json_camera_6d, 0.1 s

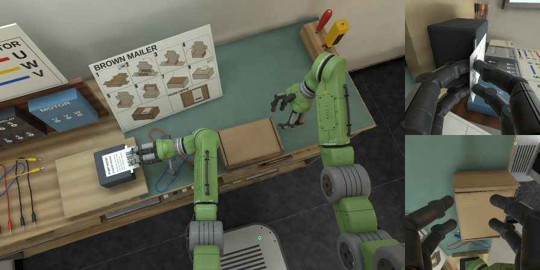R 272 -64 1012, -28 45 85, 29 88 -37, 46, tips 18 -31 146, 18 31 147, -18 31 146, -18 -31 146. L -230 76 1016, -95 23 20, -25 -23 -94, 0, tips 18 7 147, 18 -8 147, -18 -8 147, -18 8 147. Base. Camera 1092, 0 -31 -95
{"right": {"position": [0.272, -0.064, 1.012], "rotation": [0.916, -0.142, 0.374, 0.289, 0.882, -0.373], "gripper": 0.046, "thumb": [0.018, -0.031, 0.146], "index": [0.018, 0.031, 0.147], "middle": [-0.018, 0.031, 0.146], "ring": [-0.018, -0.031, 0.146]}, "left": {"position": [-0.230, 0.076, 1.016], "rotation": [0.169, 0.947, -0.271, -0.247, -0.226, -0.942], "gripper": 0.000, "thumb": [0.018, 0.007, 0.147], "index": [0.018, -0.008, 0.147], "middle": [-0.018, -0.008, 0.147], "ring": [-0.018, 0.008, 0.147]}, "base": [0.000, 0.000, 0.000]}

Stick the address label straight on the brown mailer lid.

{"right": {"position": [0.272, -0.064, 1.012], "rotation": [0.916, -0.142, 0.375, 0.289, 0.881, -0.374], "gripper": 0.046, "thumb": [0.018, -0.031, 0.146], "index": [0.018, 0.031, 0.146], "middle": [-0.018, 0.031, 0.146], "ring": [-0.018, -0.031, 0.146]}, "left": {"position": [-0.228, 0.074, 1.010], "rotation": [0.170, 0.947, -0.271, -0.248, -0.225, -0.942], "gripper": 0.000, "thumb": [0.018, 0.002, 0.144], "index": [0.018, -0.003, 0.144], "middle": [-0.018, -0.002, 0.144], "ring": [-0.018, 0.003, 0.144]}, "base": [0.000, 0.000, 0.000]}
